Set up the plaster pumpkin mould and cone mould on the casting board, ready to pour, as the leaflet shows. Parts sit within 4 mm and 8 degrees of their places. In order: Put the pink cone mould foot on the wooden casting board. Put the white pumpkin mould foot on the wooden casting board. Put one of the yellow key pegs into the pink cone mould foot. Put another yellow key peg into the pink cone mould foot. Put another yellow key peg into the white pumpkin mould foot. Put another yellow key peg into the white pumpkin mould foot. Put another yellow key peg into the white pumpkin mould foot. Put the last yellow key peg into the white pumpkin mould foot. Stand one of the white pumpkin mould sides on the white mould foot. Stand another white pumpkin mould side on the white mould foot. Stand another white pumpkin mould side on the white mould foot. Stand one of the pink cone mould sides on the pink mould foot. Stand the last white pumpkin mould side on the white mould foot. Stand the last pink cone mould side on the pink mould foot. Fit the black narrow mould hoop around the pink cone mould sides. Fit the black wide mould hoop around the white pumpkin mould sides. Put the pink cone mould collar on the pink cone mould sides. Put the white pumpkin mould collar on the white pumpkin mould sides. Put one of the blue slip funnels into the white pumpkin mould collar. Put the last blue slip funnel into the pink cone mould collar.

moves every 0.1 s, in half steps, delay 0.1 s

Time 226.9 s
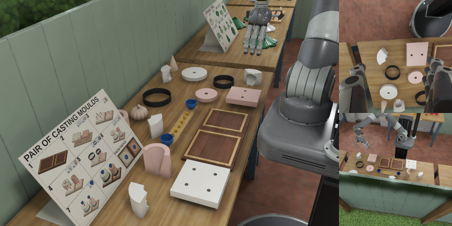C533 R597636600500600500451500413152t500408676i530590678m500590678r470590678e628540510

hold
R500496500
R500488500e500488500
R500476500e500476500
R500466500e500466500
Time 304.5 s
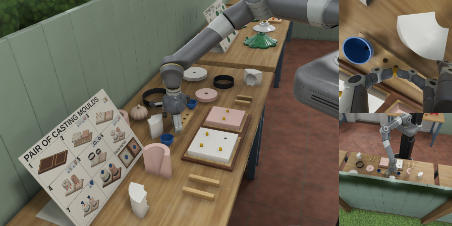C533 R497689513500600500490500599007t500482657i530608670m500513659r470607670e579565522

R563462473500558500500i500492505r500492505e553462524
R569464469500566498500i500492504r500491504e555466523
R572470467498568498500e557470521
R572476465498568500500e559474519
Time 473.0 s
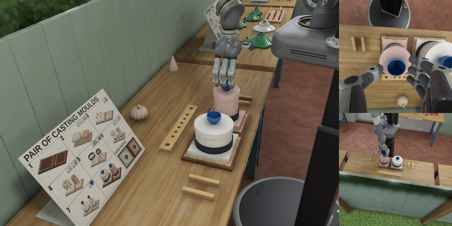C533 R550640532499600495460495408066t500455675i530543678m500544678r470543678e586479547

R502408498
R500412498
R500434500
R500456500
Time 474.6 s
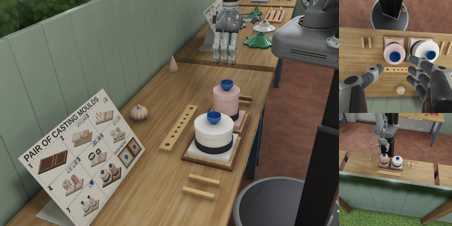C533 R550619532499600495460495408066t500455675i530543678m500544678r470543678e608469536

hold
hold
hold
hold
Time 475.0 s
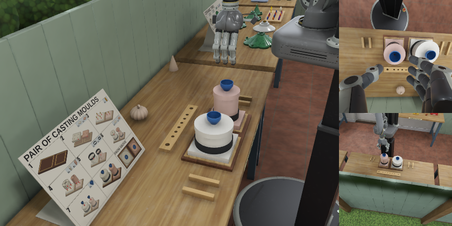C533 R550619532499600495460495408066t500455675i530543678m500544678r470543678e608469536

done
